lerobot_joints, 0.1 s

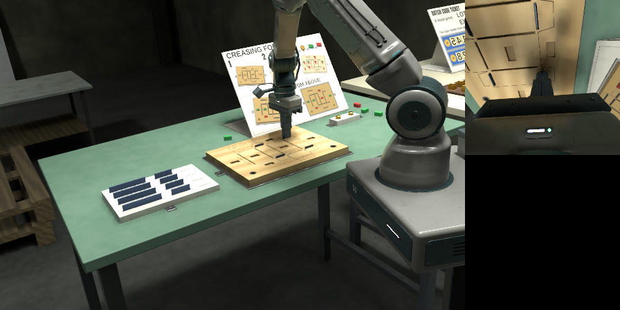R joints 35 36 -40 115 35 42 -117, 244 -414 36, 1 0 -100, 35 -94 0, 1. Torso joints 519. Base. Camera 554 857 517, -10 -92 -38, -98 15 -10
{"j1.pos": 34.6, "j2.pos": 35.6, "j3.pos": -39.9, "j4.pos": 115.2, "j5.pos": 34.8, "j6.pos": 41.6, "j7.pos": -116.8, "grip.pos": 1, "t1.pos": 518.8, "forward.pos": 0.0, "left.pos": 0.0, "turn_left.pos": 0.0}

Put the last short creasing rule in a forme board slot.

{"j1.pos": 34.5, "j2.pos": 35.5, "j3.pos": -39.9, "j4.pos": 115.2, "j5.pos": 34.7, "j6.pos": 41.6, "j7.pos": -116.8, "grip.pos": 14, "t1.pos": 518.8, "forward.pos": -0.1, "left.pos": 0.0, "turn_left.pos": 0.0}
